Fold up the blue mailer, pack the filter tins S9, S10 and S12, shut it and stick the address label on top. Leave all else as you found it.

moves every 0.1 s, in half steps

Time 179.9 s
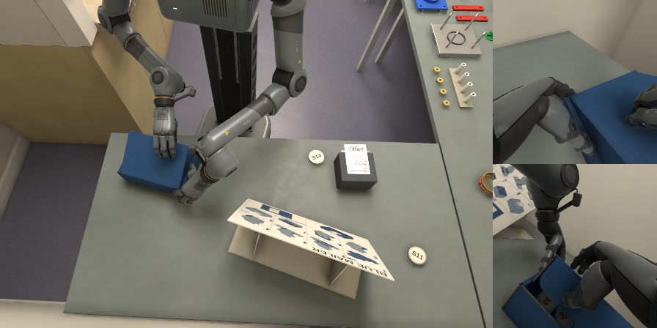C565 R436720367500589454500454411048t516515623i526579625m506579624r485579621e381687481 L446736344457575550546470584090t518506624i528400625m506400624r483406621e533691411

R499520502t501505500 Lt498495501i500503500
R499522502503500499500 Lt499491502i500505501m500504501
R499520497512500500500t500503500 Lt499488502i500507502
R500518496519500500500 L501508503497500501500
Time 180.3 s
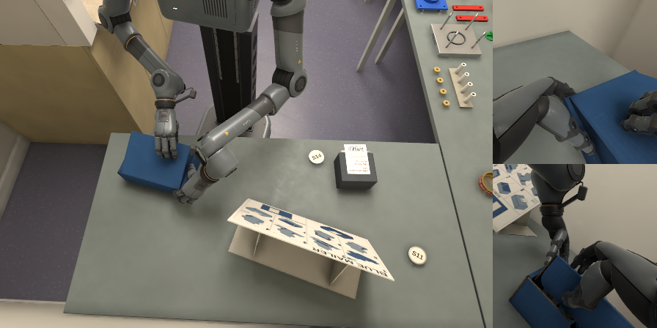C565 R436724368500590457500457410048t517515623i527580625m506579624r485579621e381687481 L446736344457575550546470584088t519505624i528401625m506400624r483406621e533691411

R500512496514500500500 Lt498488502m500505501
Rt500505500i500498500 Lt498490502m500504500
Lt498492501i500505500
Lm500503500
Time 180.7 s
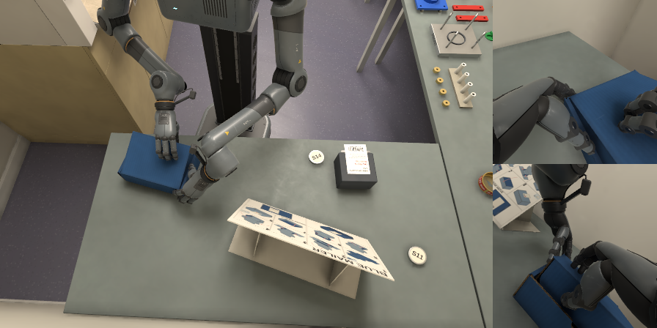C565 R437725368500593462500462407051t517513624i527580625m506580624r485579621e381687479 L446736344457575550546471584088t519505624i528401625m506401624r483406621e533691412

Rt500504500i500501500m500502501r500503500 Lt498488502i500507501m500504500
R499506502512498500500m500503501 Lt498491501i500505501m500503500
R500506507521498501500t499503500i500503500m500504500r500503500 Lt498494501i500504501
R501510510521500501500t499501500i500504500m500504500r500503500e488496478 Lt498496501i500503501m500502501
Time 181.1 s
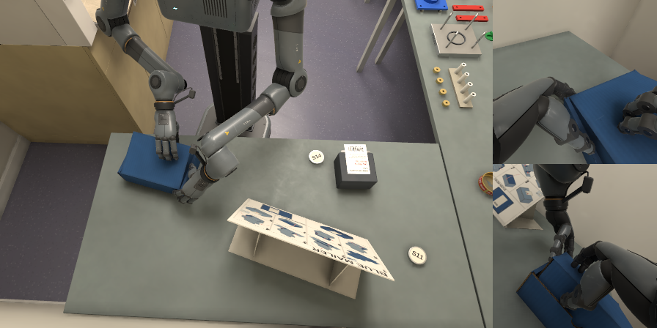C565 R437725369500595469501469405054t518512624i527583625m506583625r484582621e380687477 L446736344457575550546471584089t519506624i528401625m506400624r483406621e533691412

R501512513518500502500t499500500m500503500 Lt498497501i500502501
R503516514513498501500t499495500i500504500m500505500r500504500 Li500501500m500501500
R503518514510498499500t500495500i500501501m500501500r500502500 Lt498497501i500501500
R504522517t500492499i500505500m500504499r500505500 Lt498493502i500503501m500502500
